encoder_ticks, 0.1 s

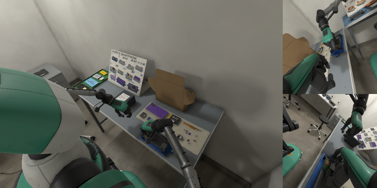R joints 52 35 -68 104 77 -61 -38, 381 20 24, -1 2 -100, -8 100 2, 16, tips 17 25 107, 17 67 108, 6 45 62, -10 42 56, -22 42 51. L joints 20 85 -40 128 94 -33 -34, 367 198 72, 6 -11 -99, -48 87 -13, 8, tips 17 -31 106, 18 -63 107, 6 -44 74, -10 -40 66, -21 -39 60. Torso joints 270. Base. Camera 124 -321 760, 45 58 -67, 70 -70 -14
2634,2442,1271,3233,2928,1351,1617,16,17,25,107,17,67,108,6,45,62,-10,42,56,-22,42,51,2279,3015,1598,3502,3119,1669,1666,8,17,-31,106,18,-63,107,6,-44,74,-10,-40,66,-21,-39,60,270,0,0,2048

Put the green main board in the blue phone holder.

2634,2442,1271,3233,2928,1351,1617,16,18,24,107,17,67,108,6,45,62,-11,42,57,-22,42,51,2278,3016,1598,3503,3119,1669,1666,8,17,-30,106,17,-64,108,6,-44,74,-10,-40,66,-21,-39,59,270,0,0,2048
